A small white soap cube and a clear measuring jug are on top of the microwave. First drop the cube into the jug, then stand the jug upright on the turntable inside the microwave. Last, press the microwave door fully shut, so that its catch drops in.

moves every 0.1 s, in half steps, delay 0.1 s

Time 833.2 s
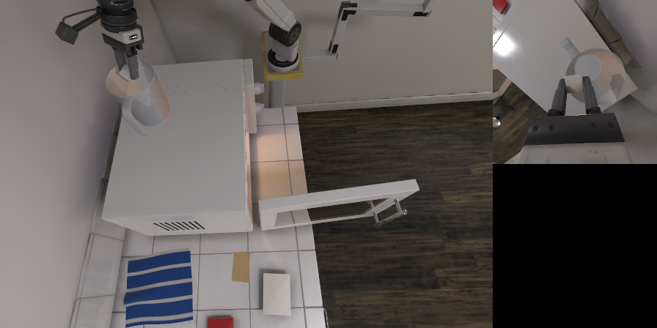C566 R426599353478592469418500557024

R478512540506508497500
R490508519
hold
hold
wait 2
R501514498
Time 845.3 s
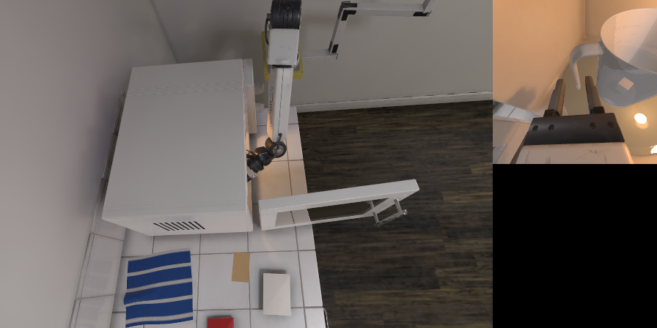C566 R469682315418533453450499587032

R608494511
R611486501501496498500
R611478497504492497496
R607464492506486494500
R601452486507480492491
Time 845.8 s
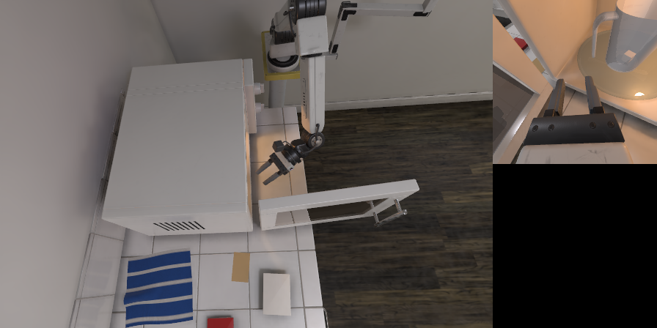C566 R501678318421535450446499584032

R594440483507476490500
R591432479508472489486
R588428477509468487500
R587428479511468488489
R585426478512468491500
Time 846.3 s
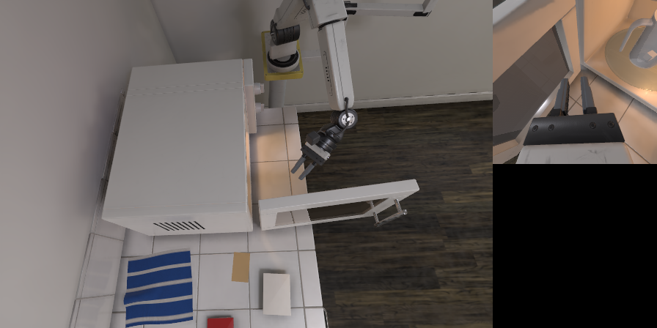C566 R525661313439546436427499568013

R585426478514468492496
R586426480514466492500
R586428480514466492500
R589432475514466492500
R591440467515466494493
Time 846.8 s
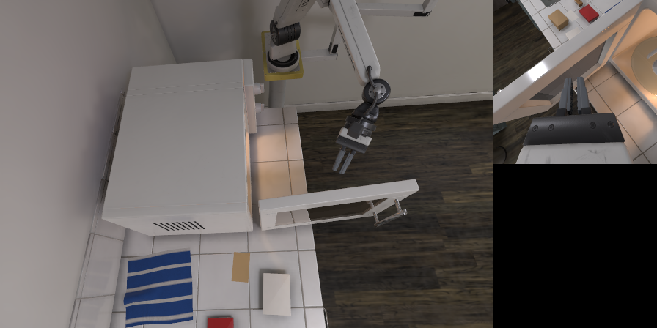C566 R549641307464559427410499544007

R591460454514464496500
R591480442514464496500
R586504430511464497500
R579526427510464499500
R563548434510468499500
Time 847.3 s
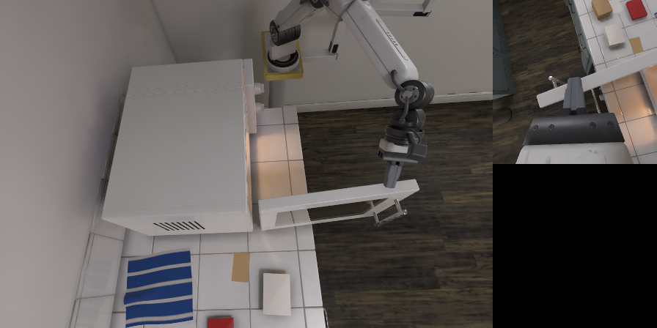C566 R572635292491569428401500513000

R546562448510474499500
R530558466509480500500
R517544482506488501500
R507522492504494500500
hold
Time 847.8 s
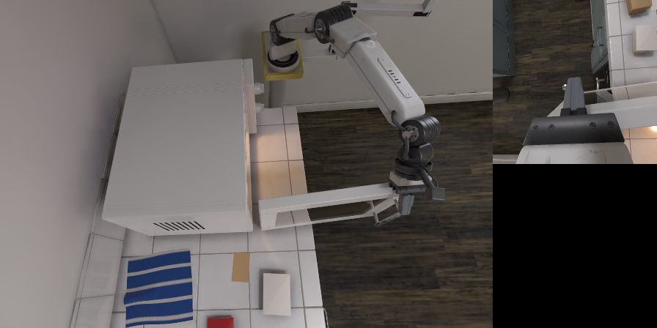C566 R582648282504574433400500494000

hold
hold
R498500517
R496500532500504500500
R493498542500506500500
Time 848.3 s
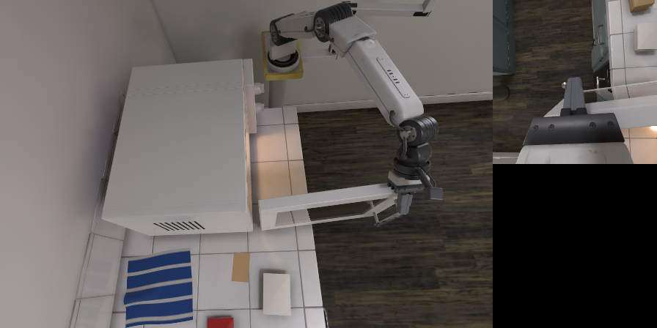C566 R581649284504575434400500494000

R493500546500510500500
R490500556500516500500
R486500568500524500500
R478500583500530500500
R469502595500534500500
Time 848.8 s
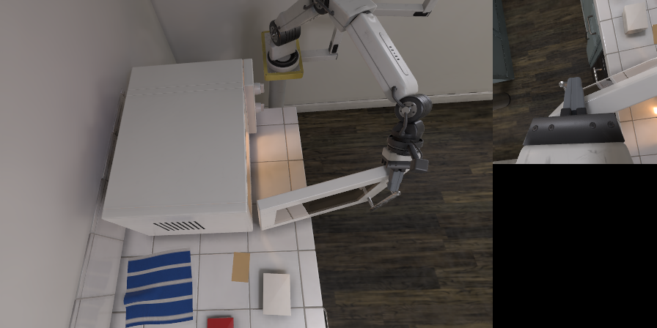C566 R579649299494574433400500509000

R460502599500536500500
R453500600500538500500
R445500598500538500500
R442500594500536500500
R435500590502536501500
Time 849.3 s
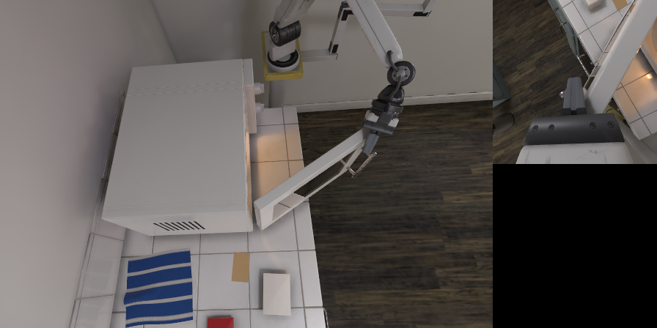C566 R567649325473574438409500541000

R428500586502536501500
R422500581500536500500
R421500575500536500500
R420500568502538501500
R418502563500538500500
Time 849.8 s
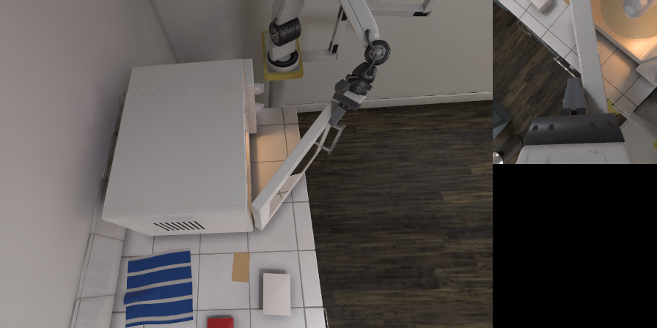C566 R549649346456574449425500566000

R415502556498536504500
R412502550496536507500
R411504543494536511500
R413506539493534512500
R417506532492530514500
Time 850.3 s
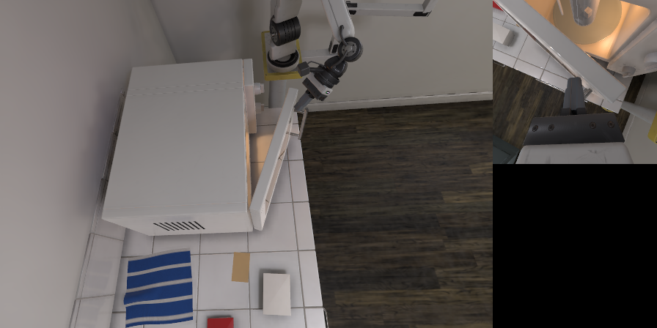C566 R524650361436570467454500589000

R422504526495528513500
R433504518497524510500
R444504515498518508500
R454502509500514504500
R462500507499510502500
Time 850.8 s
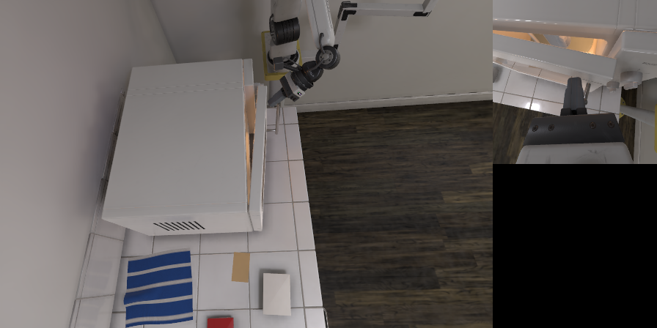C566 R506651367424562480474500597000

R469500503
R474500502
R476500503
R474500502
R472500501
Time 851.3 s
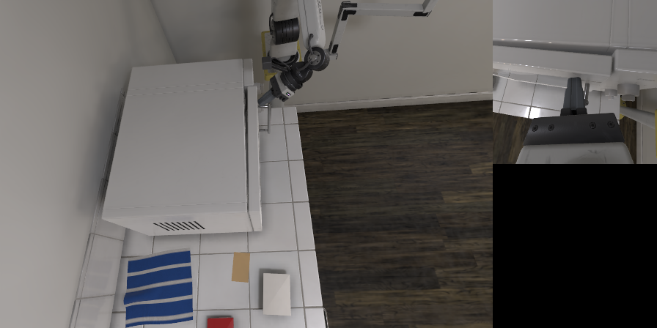C566 R499651368424562481477500597000

R474500502
hold
hold
R496498503502502501510
R514496503503502499516
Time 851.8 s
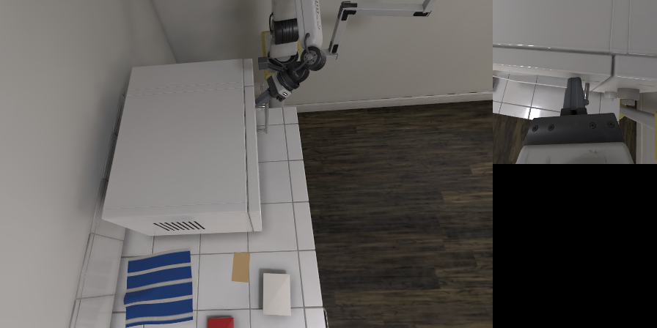C566 R497651368424563481476501597000

R540490506503502495500
R567482502502500488523
R579472502504500484500
R580464503505500482523
R573462503505500482500
